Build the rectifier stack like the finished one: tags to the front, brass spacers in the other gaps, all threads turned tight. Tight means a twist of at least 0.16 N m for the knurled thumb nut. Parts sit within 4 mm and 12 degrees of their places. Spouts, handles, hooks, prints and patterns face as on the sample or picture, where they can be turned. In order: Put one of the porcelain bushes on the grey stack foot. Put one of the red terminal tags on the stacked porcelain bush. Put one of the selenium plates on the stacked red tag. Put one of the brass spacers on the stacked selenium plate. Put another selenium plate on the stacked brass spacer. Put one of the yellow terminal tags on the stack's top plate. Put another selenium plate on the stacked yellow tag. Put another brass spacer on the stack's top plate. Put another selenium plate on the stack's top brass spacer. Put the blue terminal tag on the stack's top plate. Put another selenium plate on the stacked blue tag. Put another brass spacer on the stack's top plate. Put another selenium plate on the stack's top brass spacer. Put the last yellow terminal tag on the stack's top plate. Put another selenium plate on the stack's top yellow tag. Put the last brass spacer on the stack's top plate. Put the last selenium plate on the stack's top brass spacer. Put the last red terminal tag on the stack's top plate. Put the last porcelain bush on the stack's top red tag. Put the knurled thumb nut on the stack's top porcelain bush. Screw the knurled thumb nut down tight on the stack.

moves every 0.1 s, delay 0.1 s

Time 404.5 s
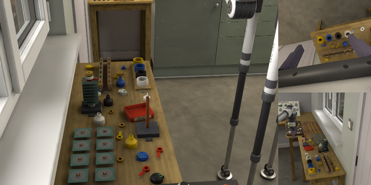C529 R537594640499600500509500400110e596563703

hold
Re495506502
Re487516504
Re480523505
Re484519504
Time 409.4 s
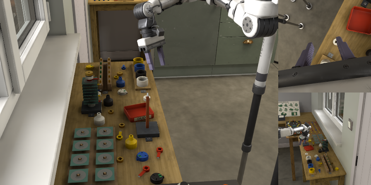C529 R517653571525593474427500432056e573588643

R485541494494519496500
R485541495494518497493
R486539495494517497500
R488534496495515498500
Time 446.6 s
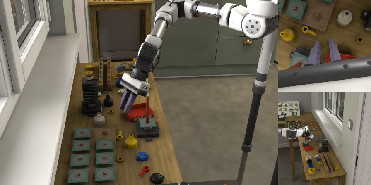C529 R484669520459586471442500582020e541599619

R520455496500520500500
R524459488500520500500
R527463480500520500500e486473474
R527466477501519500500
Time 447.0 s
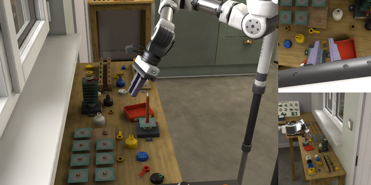C529 R493652518453586483466500594020e541589617

R526475479501517500500
R523485484500515500500
R516495490500510500500
R510500494500506499500
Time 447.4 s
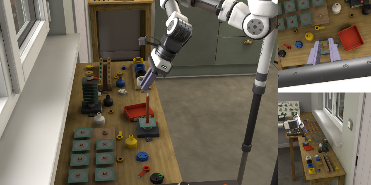C529 R503643510450586494489500599020e535581605

R504502497500503499500
hold
R500501500
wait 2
R500502500
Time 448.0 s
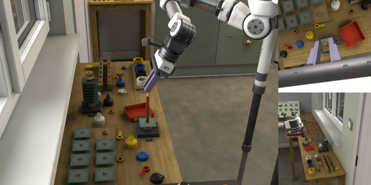C529 R505643509450587496492500600020e533580601

R500504499
R500508499
R500511499
R500516499
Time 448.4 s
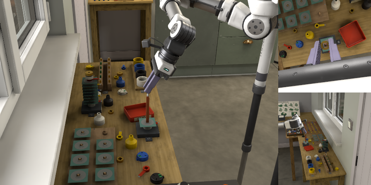C529 R505645509450587496492500600020e533581601

R500521500
R501528500
R500534500
R500540500
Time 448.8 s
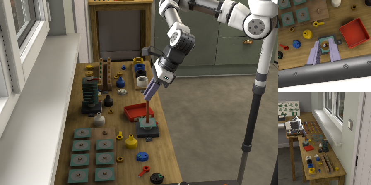C529 R505653509450587496492500600020e532585600

R500542500
R500539500
R500532500
R500522500
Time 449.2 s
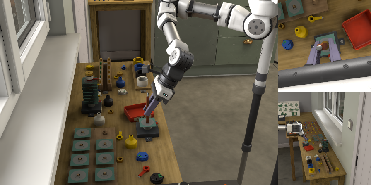C529 R505669508450587496492500600020e529595598

R500512500
R500505500
hold
hold
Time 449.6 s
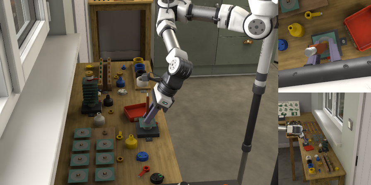C529 R505675509450586496492500600020e529598598

R500501500500500500512
hold
hold
hold
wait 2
